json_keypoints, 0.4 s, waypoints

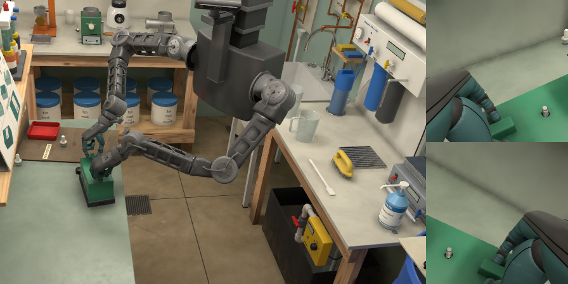R 435 -316 137, 9 22 -97, 91 -41 -1, 10, tips 15 29 123, 16 64 124, 6 43 73, -10 40 65. L 492 -190 137, -10 -23 -97, -91 41 -1, 16, tips 15 -25 124, 15 -69 126, 6 -43 74, -10 -40 66. Base. Camera 1422 1078 1342, -66 -52 -54, -68 73 12
{"right": {"points": [423.4, -342.6, 253.4, 421.1, -309.7, 137.1, 448.4, -322.1, 136.9], "thumb": [15.5, 28.8, 122.9], "index": [16.0, 64.0, 124.3], "middle": [6.3, 43.4, 72.9], "ring": [-10.1, 40.2, 64.8]}, "left": {"points": [503.7, -161.5, 253.5, 475.3, -182.3, 137.4, 508.0, -197.0, 137.6], "thumb": [15.1, -25.1, 124.0], "index": [15.0, -68.6, 125.7], "middle": [6.3, -43.5, 74.5], "ring": [-9.8, -40.3, 66.4]}, "base": [0.0, 0.0, 0.000]}

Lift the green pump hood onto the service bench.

{"right": {"points": [423.3, -342.7, 253.8, 419.9, -309.3, 137.5, 449.5, -322.8, 137.3], "thumb": [15.0, 26.0, 124.4], "index": [14.7, 66.5, 125.1], "middle": [6.3, 43.7, 74.1], "ring": [-10.1, 40.2, 65.7]}, "left": {"points": [503.7, -161.5, 253.4, 478.4, -183.7, 137.3, 504.9, -195.7, 137.5], "thumb": [15.1, -29.1, 125.0], "index": [15.0, -62.6, 125.7], "middle": [6.2, -43.6, 75.0], "ring": [-9.8, -40.3, 66.6]}, "base": [0.0, -0.1, 0.000]}
